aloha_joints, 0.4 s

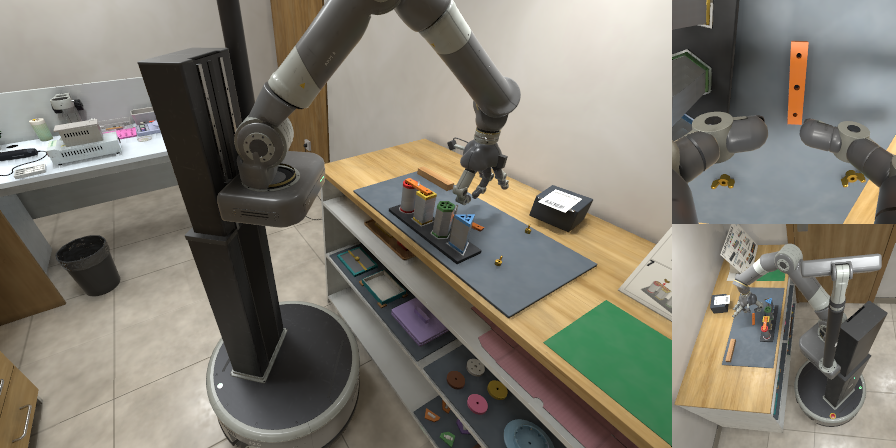R joints -10 34 13 100 -24 55 -39, 582 189 103, -1 0 -100, 62 78 -1, 23, tips 0 -24 158, 30 124 157, 0 22 161, -30 125 157. Torso joints 775. Base. Camera 406 -703 605, -20 79 -58, 97 23 -2
[-0.174, 0.593, 0.223, 1.750, -0.423, 0.963, -0.679, 0.15, 0.000, -0.024, 0.158, 0.030, 0.124, 0.157, 0.000, 0.022, 0.161, -0.030, 0.125, 0.157, 0.775, 0.000, 0.000, 0.000]

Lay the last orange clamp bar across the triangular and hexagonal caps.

[-0.181, 0.717, 0.206, 1.700, -0.429, 0.864, -0.656, 0.15, 0.000, -0.024, 0.157, 0.030, 0.124, 0.157, 0.000, 0.022, 0.160, -0.030, 0.125, 0.157, 0.775, 0.000, 0.000, 0.000]
